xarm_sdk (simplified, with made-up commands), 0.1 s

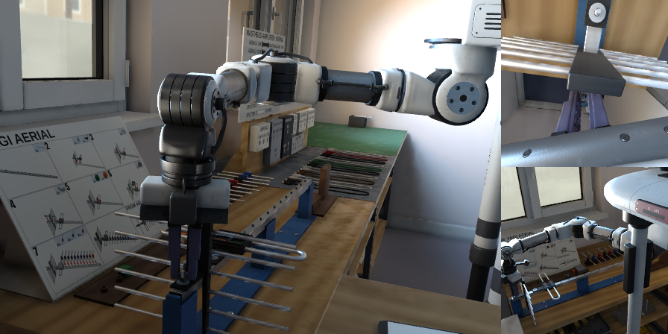R 562 507 132, 0 0 -100, -93 -36 0, 12. Base. Camera 282 1065 410, 32 -92 -21, -94 -34 6
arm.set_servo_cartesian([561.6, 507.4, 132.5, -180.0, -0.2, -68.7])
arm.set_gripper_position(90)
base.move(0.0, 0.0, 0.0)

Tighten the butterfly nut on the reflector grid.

arm.set_servo_cartesian([561.0, 507.0, 131.5, -180.3, -0.6, -71.4])
arm.set_gripper_position(0)
